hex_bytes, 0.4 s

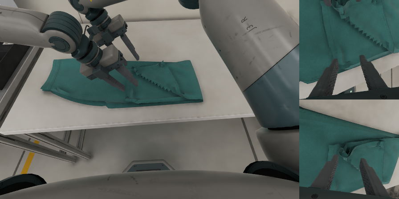R -83 404 468, 46 89 -5, 89 -46 5, 51. L -81 408 326, 47 88 11, 88 -47 5, 51. Base. Head -3 57. Camera 493, 0 84 54, 100 0 0

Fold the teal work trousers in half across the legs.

80C9A47509EA8117BB9988627296968F380F81C9A5800800800800800
